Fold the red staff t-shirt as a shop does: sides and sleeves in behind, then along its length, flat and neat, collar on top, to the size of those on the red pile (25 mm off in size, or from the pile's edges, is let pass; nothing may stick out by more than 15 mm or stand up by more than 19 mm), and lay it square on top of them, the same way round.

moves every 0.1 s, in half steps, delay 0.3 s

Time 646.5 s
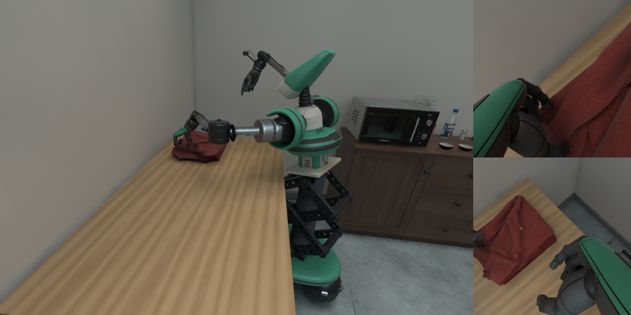C524 R513566628474573436465554576027t515518624i515576625m506543574r490540566l479539559e601559673 L425643594498600500597502476036t514488624i515418625m507457574r490460566l479461559e484588509

hold
hold
L500502500500498494500i500501500
L500504500499498492500
L502504501t501501500
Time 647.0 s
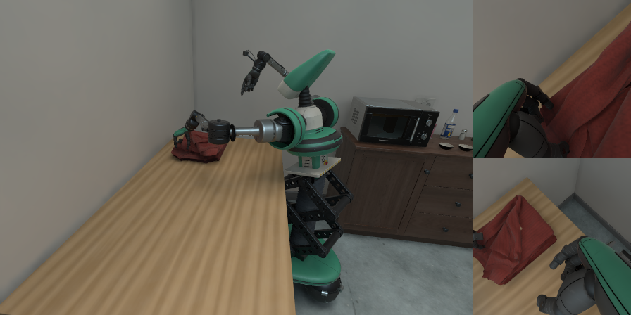C524 R513566628474573436466554576027t515518624i515576625m506543574r490540566l479539559e601559673 L425643594498600500597502476036t515488624i515418625m507457574r490460566l479461559e484588509

hold
hold
hold
hold
Lt501500501
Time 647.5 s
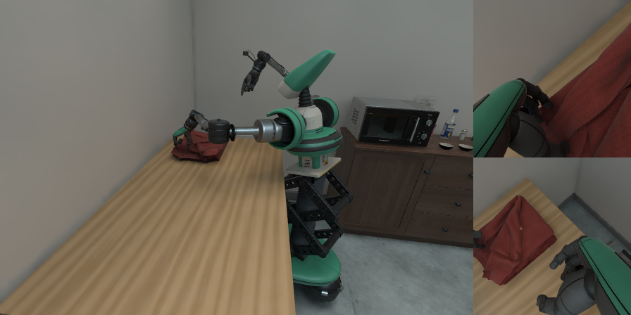C524 R513566628474573436466554576027t515518624i515576625m506543574r490540566l479539559e601559673 L425643594501600500597499477037t515489624i515417625m507457574r490460566l479461559e484588510

Li501502501
L502506501499500502500
Lt501501500
Lt500498500i500504500
L503508500i500503500
L506508500t500500499i500500499
L508508497498502499500t500505500i500495500
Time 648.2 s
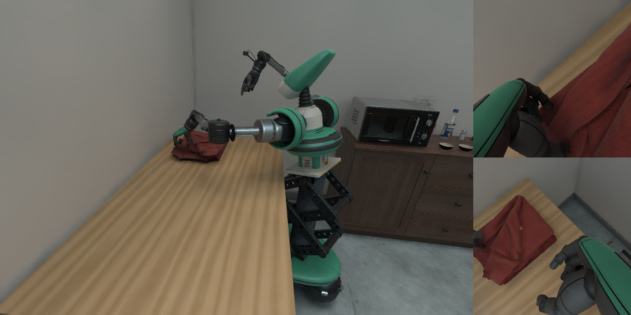C524 R513566628474573436465554576027t515518624i515576625m506543574r490540566l479539559e601559673 L425643594500600500597500477036t515489625i515418626m507457574r490460566l479461559e484588510

L508508497498504499500t500503500i500498500
L508506497t500510500i501494500
L508508497501504498500t500507500i501498500
L508508497t500513499i501493500
L508506497t501514499i502492500
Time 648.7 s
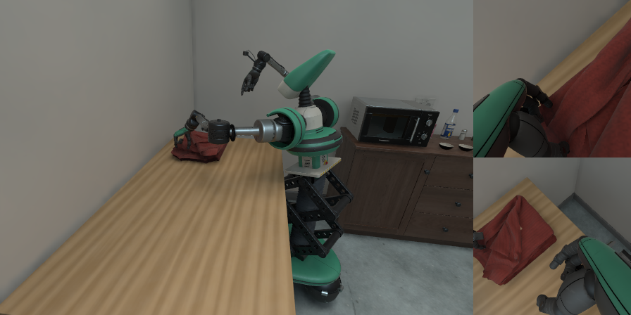C524 R513566628474573436466554576027t515518624i515576625m506543574r490540566l479539559e601559673 L426643594499600500597500476039t515489625i514414626m507457574r490460566l479461559e484588510

L507506498498502499500t500515499i502492500
L504506498t501511498
Lt500506499i501496499
Lt500493501i500504500
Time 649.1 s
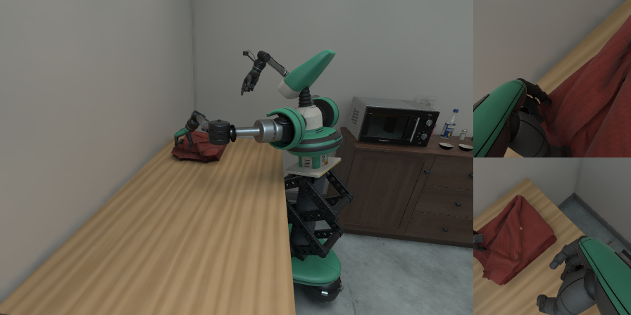C524 R513566628474573436465554576027t515518624i515576625m506543574r490540566l479539559e601559673 L427643593500600500597500474050t515497624i514408626m507457574r490460566l479461559e485588508

Lt500486502i500510501m500500497r500500497l500500498
Lt500482502i500513502
Lt500486501i500513501m500500497r500500497l501500497
Lt500493500i500510500m500500497r500500497
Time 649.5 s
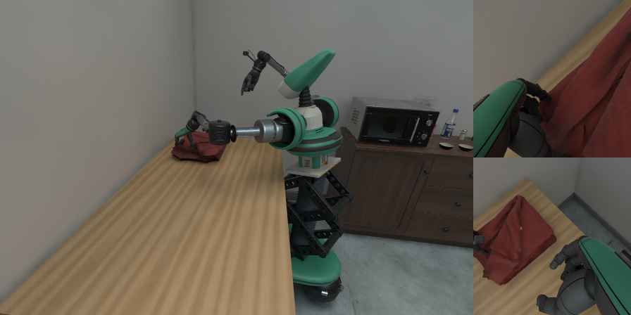C524 R513566628474573436465554576027t515518624i515576625m506543574r490540566l479539559e601559673 L428643593499600500596501474061t515507623i515405625m507457574r490460566l479461559e485588508

Lt500499500i501506500m500500497r500500497l501499498
Lm500500497l500500498
Lt500501499m500500497r500499498l500500498
Lt500501499i500503500m500500499l500500499
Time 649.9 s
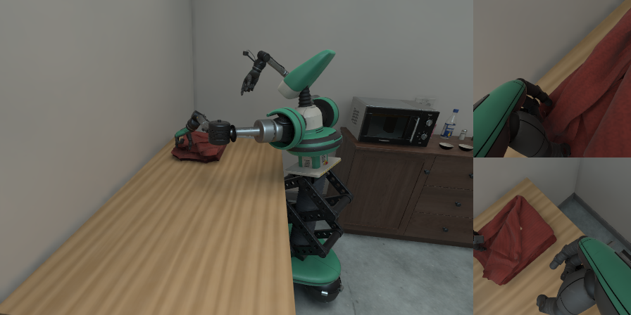C524 R513566628474573436466554576027t515518624i515576625m506543574r490540566l479539559e601559673 L428643593499600500596501474041t515490625i515412626m507456570r490460562l479461556e485588508

L500500500500500500500t500502500i500502500r500499500
L500498500498500493500t500503500i500501500m500500502r500500501l500500501
L500494503495498485500t500503500m500500504r500500502l500500503
L499494504496498483500t500506500i500496500m500500506l500500503
L496494502498500487500t500503500i500499500r500500502l500500503
L493496502r500500502
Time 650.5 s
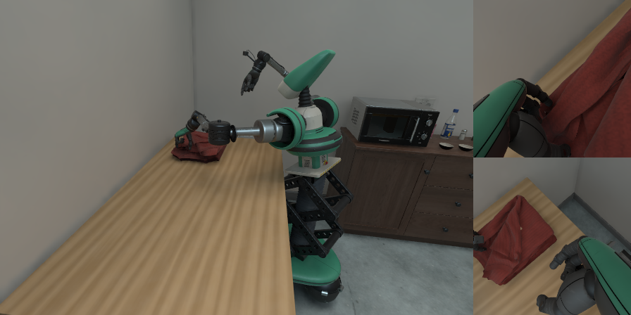C524 R513566628474573436466554576027t515518624i515576625m506543574r490540566l479539559e601559673 L428643593500600500596500474044t515492625i515412626m507456568r490459560l479460554e485588508

L493500502r500501504l501501502
L493502502
L493500502500498500500t500495500i500505500m500500499r500500501
L492500503t500498500i500503500m500500501r500500501
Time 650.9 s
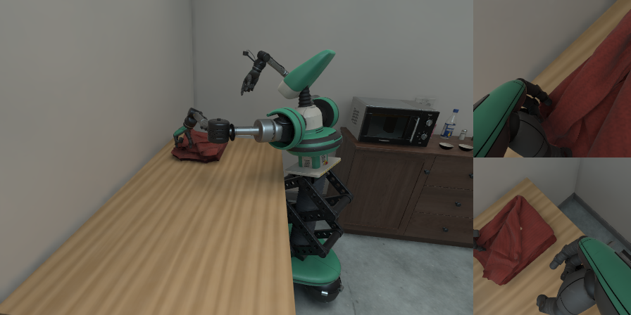C524 R513566628474573436466554576027t515518624i515576625m506543574r490540566l479539559e601559673 L427642594509600498596491474048t515497625i515410626m507457573r490459563l478460558e484588511

L492500503t500495500i500504500
L493502502i500504500
L494500500i500504500
L496500502t500497500i500503500
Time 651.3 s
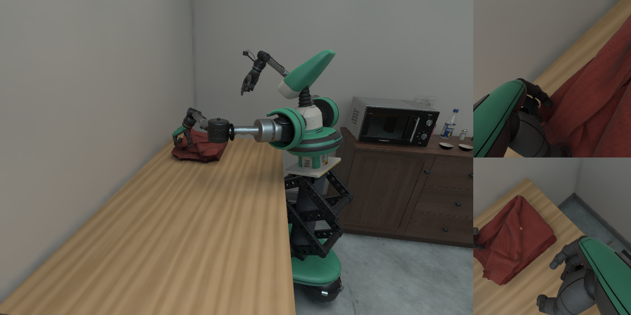C524 R513566628474573436466554576027t515518624i515576625m506543574r490540566l479539559e601559673 L426642594509600498596491475044t515494625i515414626m507456573r490460565l479461559e484588512

L497500500500498500500t500497500
L500502500502498504500t500497500
L503504500502498510500t500499500i501503500
L504508498502498513500t500494499i501508499m500500498r500499498l500499499
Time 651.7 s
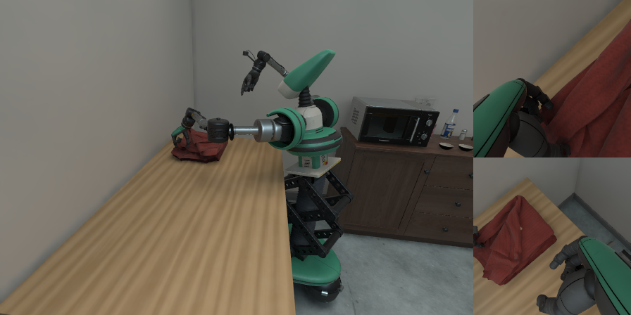C524 R513566628474573436466554576027t515518624i515576625m506543574r490540566l479539559e601559673 L424642594509600498596491475038t515491625i515418626m507456574r490460566l479461559e483588513

L504508498502500513500t500490499i501513499m500500497r500500497l500500497
L503510500502500510500l501500497
L501510498m500500497r500500497l501500497
L501510498502500501500m500500497r500500497l501499498
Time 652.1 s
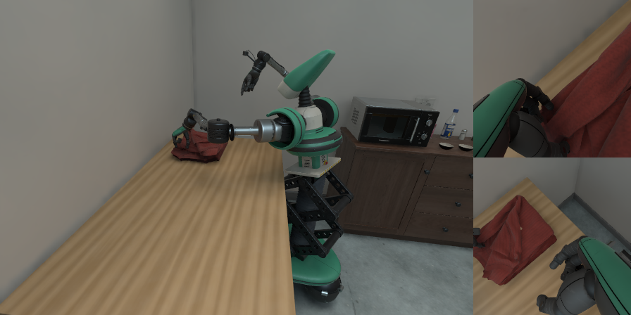C524 R513566628474573436466554576027t515518624i515576625m506543574r490540566l479539559e601559673 L424643594503600499597497477034t515488625i515421625m507456574r490460566l479461559e484588512

Li500502500m500500497l500500498
Lt501498500m500500497r499499498l500499499
Li500501500m500500499r499499499
Lm500500501r500499501l500500501
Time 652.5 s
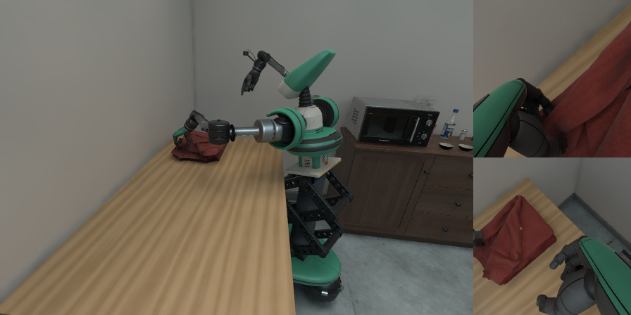C524 R513566628474573436465554576027t515518624i515576625m506543574r490540566l479539559e601559673 L425643595498600501597502476023t515481624i516430625m507456570r491460562l479461555e484589510

Lm500500502r500500502l500500502
Lt500499500m500500503r500500502l500501502
Li499500500r500500502l500500502
hold
L503510497t501500500i500499500m500500502r500500502l500500501
L507510495i500497500r500500502l500500501
L507510495497502500500t500505500i500492500m499500502r500500502l500500502
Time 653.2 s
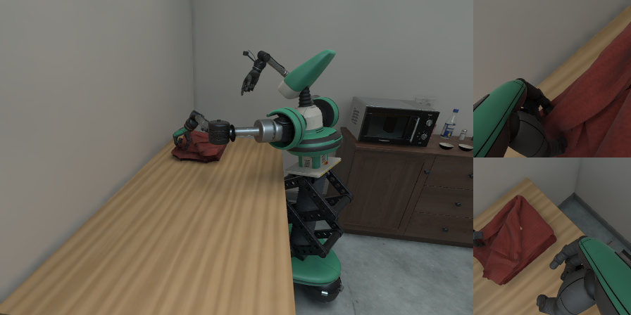C524 R513566628474573436465554576027t515518624i515576625m506543574r490540566l479539559e601559673 L425643595498600501597502476023t515481624i515430625m507457571r490459563l479460557e484589510

L505510497t500502501i500496501m499500502r500500502
L504508495t500510501i500491500
L504508495t500507501i500495500m500500501l501501501
L504510495500502500500t500514501i500489500
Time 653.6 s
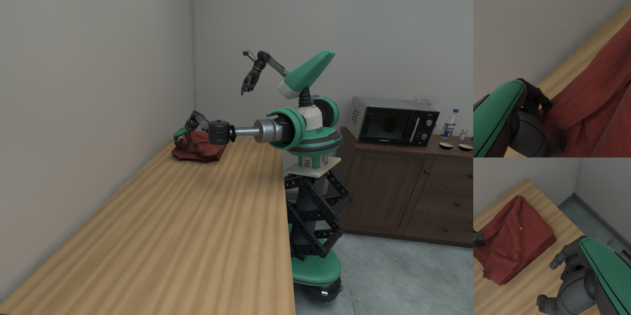C524 R513566628474573436466554576027t515518624i515576625m506543574r490540566l479539559e601559673 L425643594498600501597502475024t515480623i515426625m506457573r490459565l478460558e484589509

L504510495t500510500i500495500
L507510495498502499500t500517500i500491500
L507510495t499515500i499496500
L507510495498502499500t500520500i500492500
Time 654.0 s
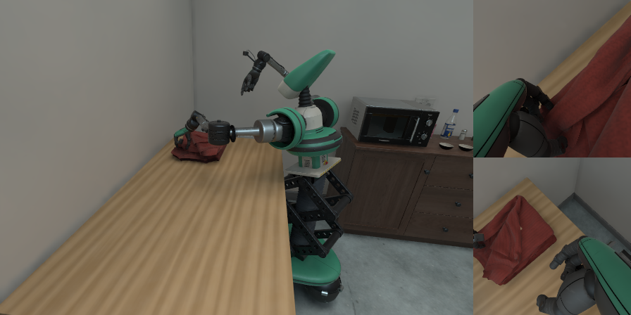C524 R513566628474573436466554576027t515518624i515576625m506543574r490540566l479539559e601559673 L426643594498600501597503475030t515482624i515418625m506457574r490460566l479461560e485589509

Lt500523498i500489499
L505510497t500522497i500489499
Lt500518497i500492499
Lt500510498i500500501
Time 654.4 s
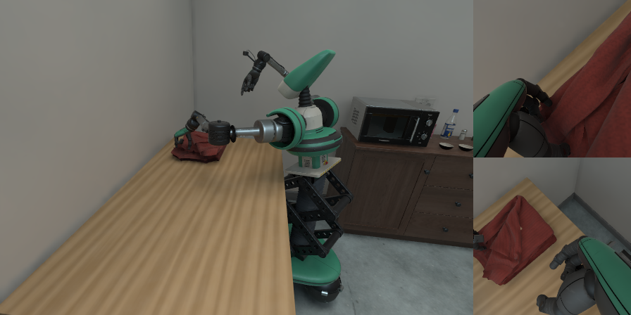C524 R513566628474573436465554576027t515518624i515576625m506543574r490540566l479539559e601559673 L427643594498600500596502474044t515493625i515410625m506457574r490460566l479461560e485589508

Lt499492502i500509502r500500499l500500499
Lt500483503i501515502m500500497r500500497l500500498
Lt500480502i501516501l501500497
Lt500494501i500499499m500500501r500500501l500500501
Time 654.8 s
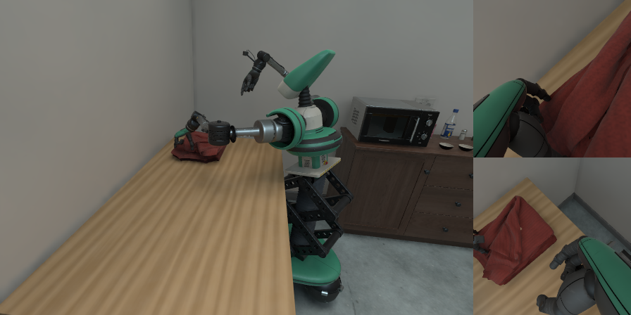C524 R513566628474573436466554576027t515518624i515576625m506543574r490540566l479539559e601559673 L427644593499600500596501474065t516509623i515402625m506457574r490460566l479461560e485589508

Lt500494501i500497500m500500502r500500502l500500501
Lt500489501i500502500m500500499r500500499l500499500
Ll501500497
Lt500485501i500509500m500500497r500500497l501500497
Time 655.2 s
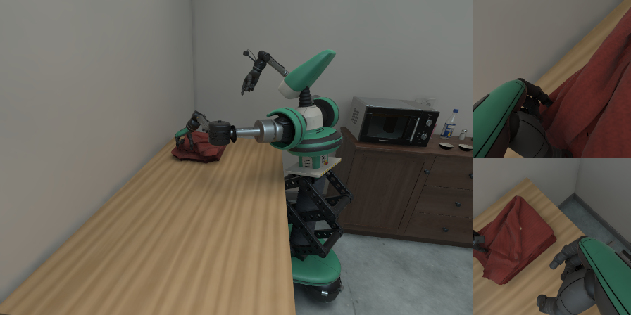C524 R513566628474573436465554576027t515518624i515576625m506543574r490540566l479539559e601559673 L428644593499600500596501473051t515501624i516414626m506457573r490460565l479461558e485589508

L497508497i500506499m500500497r500500497l501500497
Lt501489500i500502499m500500497r500500497
Lt501489499i500501499m500500497l500500498
Lt500491500i499499500m500500497r499499498l500499498
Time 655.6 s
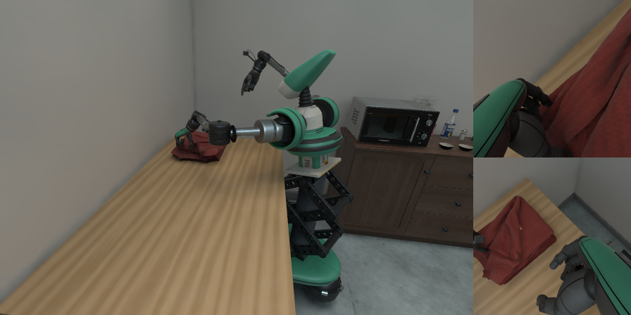C524 R513566628474573436465554576027t515518624i515576625m506543574r490540566l479539559e601559673 L428643593499600500596501473045t515498625i516419626m506457571r490460563l479461556e485589508

Lm500499498
Lt500492500m500499500l500499500
Lt500493500m500500502r500500501l500500502
L497508497500500503500i500499500m500501503r500500502
L497506497503500508500t500494500m500501503r500500503l500501503
L498502499504500514500m500500503
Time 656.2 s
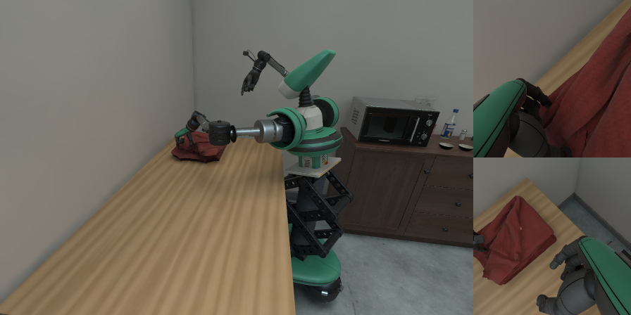C524 R513566628474573436465554576027t515518624i515576625m506543574r490540566l479539559e601559673 L428643593499600500596501473042t515495624i515420626m506456566r490459559l479460553e485589508

L500500497504500520500i500499500r500500502
L500498497506500521500m500500502r500500502l501500501
L497498497506500521500
L494498498505500518500t500495500l500500501
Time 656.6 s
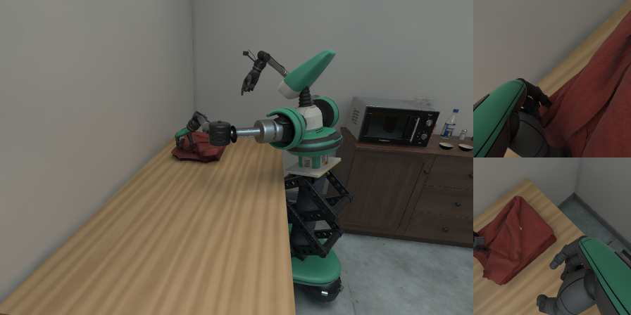C524 R513566628474573436465554576027t515518624i515576625m506543574r490540566l479539559e601559673 L428643593495600502596505473043t515496624i515420626m506457570r490459562l478460557e485589506

L492500501504500514500m500500501l500500501
L490502502502500510500
L487502502
L487504502t500501501i500493500m500500502r500500502l500500501
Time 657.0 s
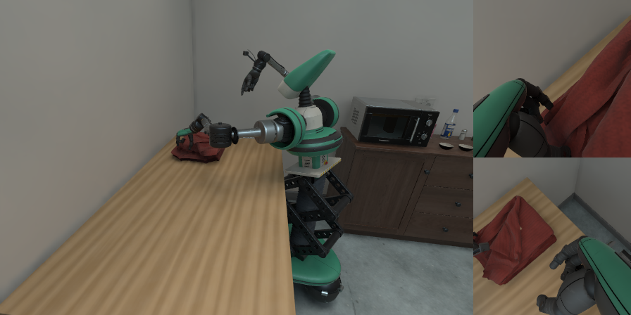C524 R513566628474573436465554576027t515518624i515576625m506543574r490540566l479539559e601559673 L427641593482598505595518474041t515493624i515419626m506457572r490459564l479461558e487590503

L486504504t500506501i500489500
L486504504t500507501
L486506501t501505500
L486506501e498494506
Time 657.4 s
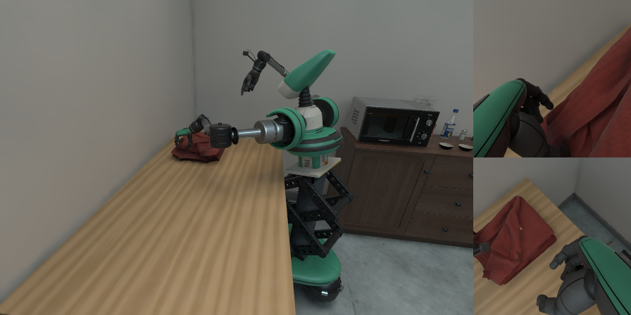C524 R513566628474573436465554576027t515518624i515576625m506543574r490540566l479539559e601559673 L425641594478597506594522474041t515493624i515418626m506457573r490459565l478461558e486590503

L487506502
L487506502t501498500
L492506501t501496500
Lt501493501
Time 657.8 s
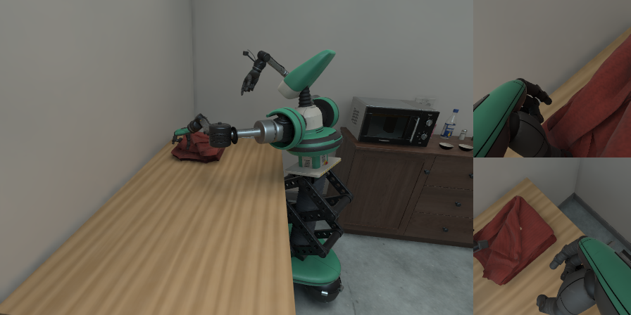C524 R513566628474573436465554576027t515518624i515576625m506543574r490540566l479539559e601559673 L423641594479598506594522474055t515502624i515408626m506457574r490459566l478461559e486590505

Lt501491501
Lt501491501
Lt501490501
Lt501491501
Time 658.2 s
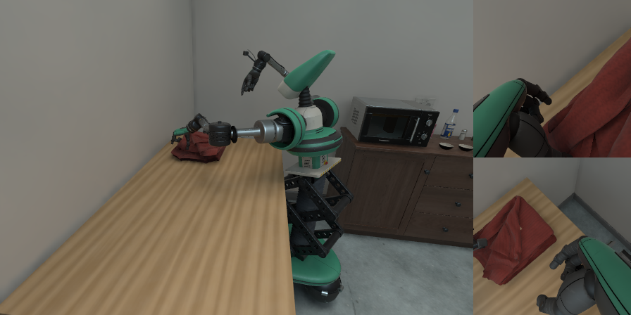C524 R513566628474573436465554576027t515518624i515576625m506543574r490540566l479539559e601559673 L421641595479598506594522474057t515504624i515408626m506457574r490459566l478461559e486589506

Lt501491501
hold
Lt501492500
hold
Lt501494500
hold
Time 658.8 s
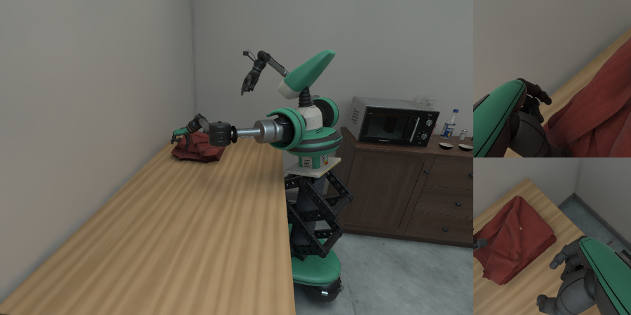C524 R513566628474573436465554576027t515518624i515576625m506543574r490540566l479539559e601559673 L421641595479598506594522474051t515498624i515408626m506457574r490459566l478461559e486589506

Lt500498501
hold
Lt500499501
hold
Lt500500499
Lt500501500
hold
Lt500501500
Lt500501500
L498504499t500502500
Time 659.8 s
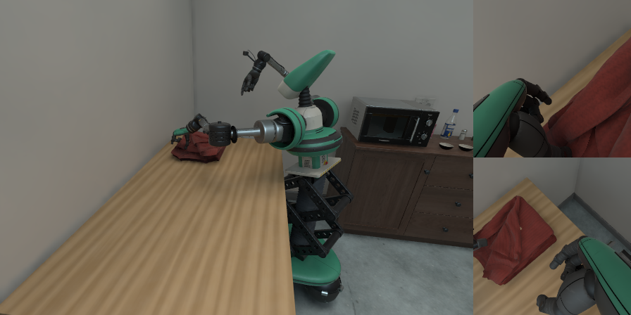C524 R513566628474573436465554576027t515518624i515576625m506543574r490540566l479539559e601559673 L421641595478597506594522474049t515496625i515408626m506457574r490459566l478461559e486589506

L501500498500500497500
L503494497500500494500t499502500
L504488495498500493500t499503500
L505484497497500492500t499501500i500502500
L505486497496498489500t500497500i500503500m500500499r500500499
L504488498496498486500t500499500i500501500m500499500r500501500
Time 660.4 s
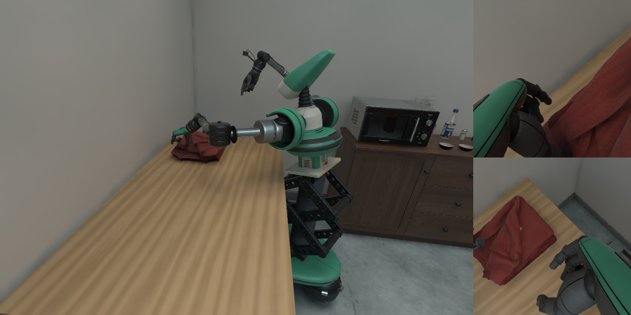C524 R513566628474573436466554576027t515518624i515576625m506543574r490540566l479539559e601559673 L422640594481598506594520474050t515497625i515408626m506457574r490459566l478461559e486589506

L503488500496500486500t500497500i500502500
L503488500496500486500i500503500
L503490500496500486500t501494500i501508500m500500498r500499498l501500499
L502492501496500486500t500497500i500503500m500501500r500499500l501500500
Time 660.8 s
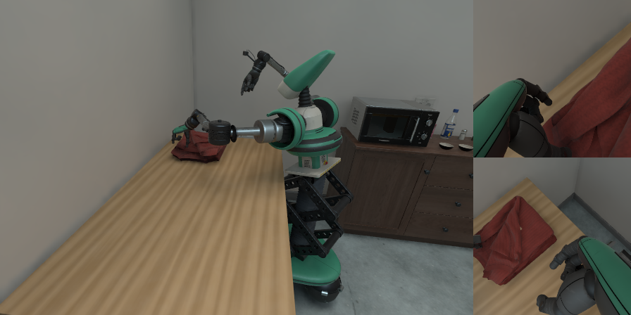C524 R513566628474573436466554576027t515518624i515576625m506543574r490540566l479539559e601559673 L423638594489599503596511474048t515496625i515410626m506456574r490460566l478461559e485588506

L500494500495500485500t500497500i500504500
L500494500496500483500t500498500i500503500r500500501
L500496500496500483500t500497500
L500498500496500486500i500503500
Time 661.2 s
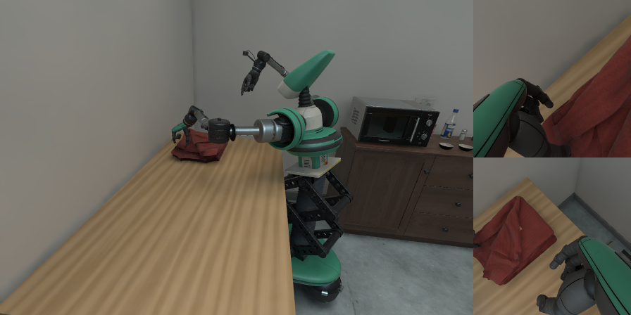C524 R513566628474573436466554576027t515518624i515576625m506543574r490540566l479539559e601559673 L423636594499600500597501474041t515492625i515416626m506456574r490459565l479461559e485587509

L500500500496500486500t500497500
L500500500496500486500t500497500i500503500
L500502500496500486500t500497500i500502500
L500504500496500486500t500497500i500502500
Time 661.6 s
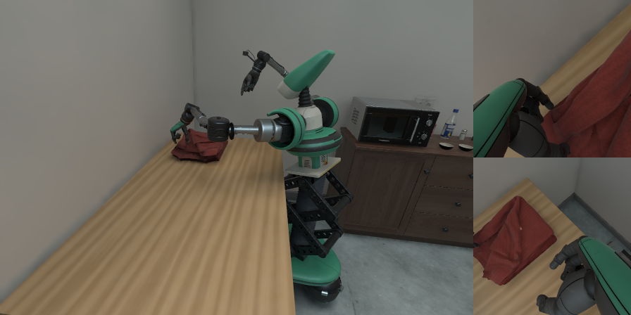C524 R513566628474573436466554576027t515518624i515576625m506543574r490540566l479539559e601559673 L424636593510599497596490475037t515490625i515419626m506457574r490459566l479461559e484586513

L500504500496500489500t500501500
L500504500498500490500t500496499i500506499m500500499r500500499
L500504500498500490500t500498500i500502500m500499500r500501500
L498504499498500493500t500497500i500503500
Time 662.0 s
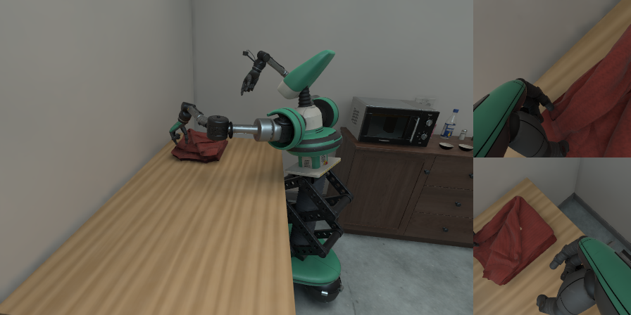C524 R513566628474573436466554576027t515518624i515576625m506543574r490540566l479539559e601559673 L424636593520598495595479475032t515486625i515421626m506457574r490459566l479461559e483586516

L500502500498500496500i500498500m500500501r500500501
Lt500499500
hold
hold
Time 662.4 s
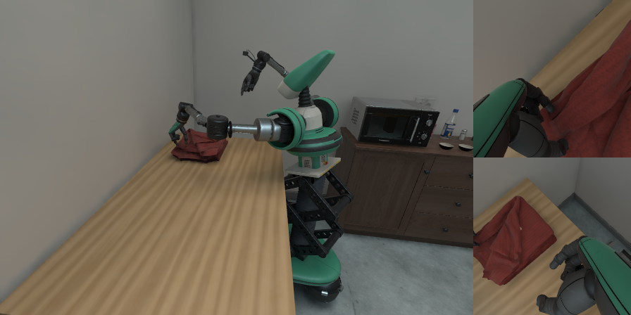C524 R513566628474573436466554576027t515518624i515576625m506543574r490540566l479539559e601559673 L424637593526596494593474476029t515484625i515424625m506456574r490460566l479461559e482586519

hold
L501502498
L501504498
L501508498
L500510500
L500510500
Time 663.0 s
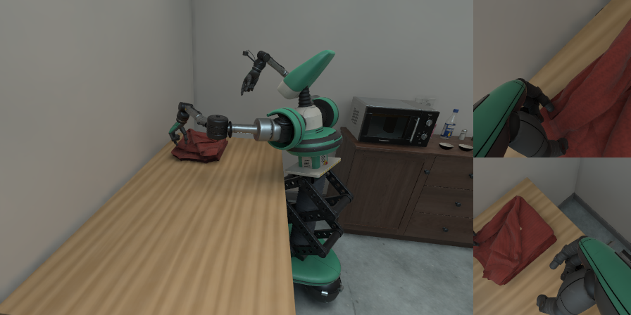C524 R513566628474573436466554576027t515518624i515576625m506543574r490540566l479539559e601559673 L424638593526596493593473476029t515483625i515423625m506457575r490460566l479461559e482586519

L500510500
L502508501
L503508500
L501506498e500494500
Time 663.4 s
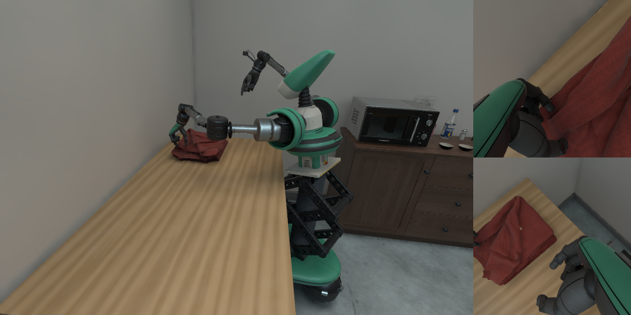C524 R513566628474573436466554576027t515518624i515576625m506543574r490540566l479539559e601559673 L424639593526596493593473476029t515483625i515423625m506457575r490460566l479461559e482587519

L500508497
L500506500
L500508500
L500500500
